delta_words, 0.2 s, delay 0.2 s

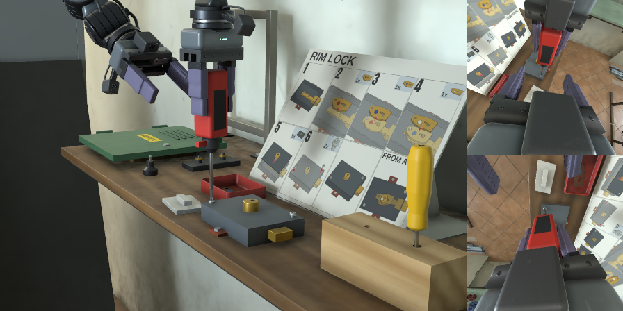R -33 173 1076, 0 100 0, 70 0 71, 46. L -105 158 1145, 62 50 -61, -70 0 -71, 80. Base. Camera 367, 0 23 97, 100 -1 0

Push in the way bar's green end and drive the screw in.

R left 1 down 5 near 1 tipaway 0 close 10 L right 0 B500500500
